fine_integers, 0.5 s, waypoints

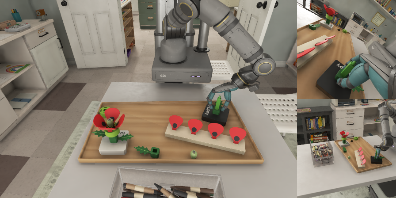R 367 184 56, 22 -8 -97, -34 -94 0, 29, tips 13 18 105, 18 59 105, 3 59 105. Base. Camera 951 7 518, -80 -13 -59, -13 99 -5
36712,18402,5624,30287,-5338,3634,2888,1327,1757,10467,1786,5921,10550,323,5889,10541,0,0,0

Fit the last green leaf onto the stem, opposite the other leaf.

35953,18114,12929,30379,-5116,3447,3709,1332,1367,10466,1786,6407,10546,323,6384,10535,-9,-3,0
